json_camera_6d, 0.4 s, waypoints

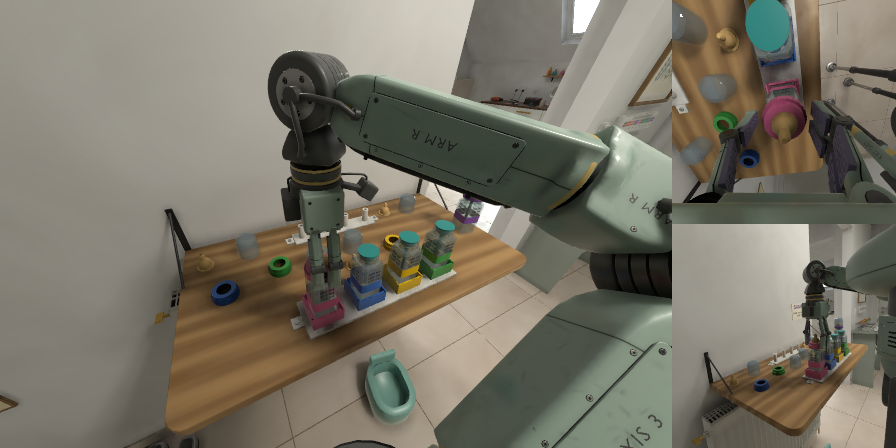R -26 65 374, -1 82 57, 27 55 -79, 66. Base. Camera 406, 0 -82 -57
{"arm": {"position": [-0.026, 0.065, 0.374], "rotation": [0.962, -0.151, 0.227, 0.272, 0.548, -0.791], "gripper": 0.066}, "base": [0.000, 0.000, 0.000]}

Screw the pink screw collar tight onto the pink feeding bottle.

{"arm": {"position": [-0.027, 0.064, 0.374], "rotation": [0.446, -0.504, 0.739, 0.895, 0.255, -0.366], "gripper": 0.066}, "base": [0.000, 0.000, 0.000]}
